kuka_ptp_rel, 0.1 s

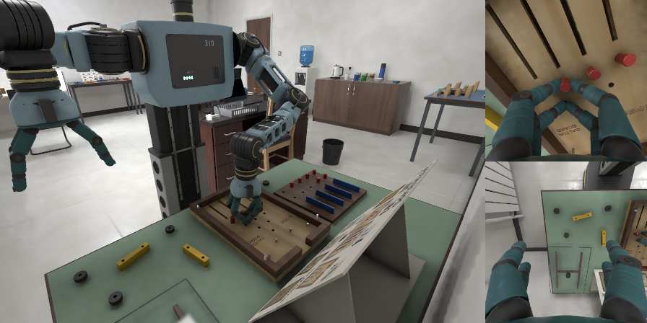R joints 83 111 -77 134 96 -93 -67, 289 -410 1079, 0 0 -100, 0 100 0, 112, tips 19 -66 131, 19 66 131, -19 66 131, -19 -66 131. L joints 49 10 -88 87 52 -81 -38, 354 -44 815, -2 -4 -100, 45 89 -4, 9, tips 19 12 130, 19 -13 131, -19 -6 128, -19 6 128. Torso joints 780. Base. Camera 786 -434 1256, -68 61 -41, 67 74 -2

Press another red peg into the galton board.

R: PTP_REL {A1 0.02, A2 0.12, A3 0.00, A4 0.10, A5 0.02, A6 0.01, A7 -0.01}
L: PTP_REL {A1 0.06, A2 0.09, A3 0.04, A4 0.26, A5 0.02, A6 -0.15, A7 0.11}
L: GRIP(14.3)
L: SET_thumb({thumb_x 0.0, thumb_y 2.4, thumb_z 0.1})
L: SET_index({index_x 0.0, index_y -2.7, index_z 0.1})
L: SET_middle({middle_x 0.0, middle_y -2.7, middle_z 0.2})
L: SET_ring({ring_x 0.0, ring_y 2.6, ring_z 0.1})
